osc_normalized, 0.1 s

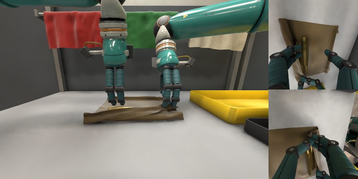R 451 -98 40, -37 0 -93, -93 0 37, 0, tips 0 -6 146, 12 3 147, -12 2 147. L 476 44 61, 31 -1 -95, 95 -1 31, 62, tips 0 40 146, 12 -40 147, -12 -39 147. Base. Head 0 13. Camera 193 0 133, 98 0 -22, 0 -100 0

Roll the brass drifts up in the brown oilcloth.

[0.000, 0.000, 0.000, 0.000, 0.000, 0.000, 0.99, 0.000, 0.000, 0.000, 0.000, 0.000, 0.000, 0.000, 0.000, 0.000, -0.046, 0.036, 0.020, 0.000, 0.080, 0.000, 0.29, 0.000, -0.016, 0.000, 0.000, 0.010, 0.000, 0.000, 0.011, 0.000, 0.000, 0.000, 0.000, 0.000, 0.000]
